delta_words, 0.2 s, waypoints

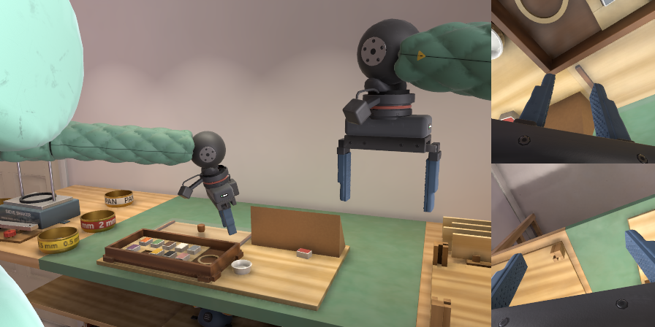R 201 171 583, 0 100 0, -84 0 55, 110. L -53 351 982, 20 97 15, -32 -8 94, 40. Camera 437, -1 19 98, 100 3 0

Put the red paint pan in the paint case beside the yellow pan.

R right 0 tipaway 0 L right 50 up 1 near 11 tipaway 1 ccw 9 tipright 4
